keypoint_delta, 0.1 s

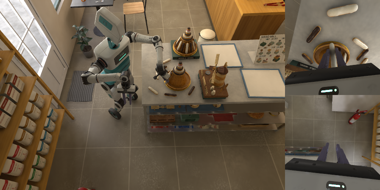R -172 1251 719, -3 97 -26, -99 0 11, 32. L 170 1455 1076, 27 94 19, -69 6 72, 24. Base. Camera 1565, -4 85 53, 100 4 0

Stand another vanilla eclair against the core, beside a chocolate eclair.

R500500500 L509512504531489507518489508
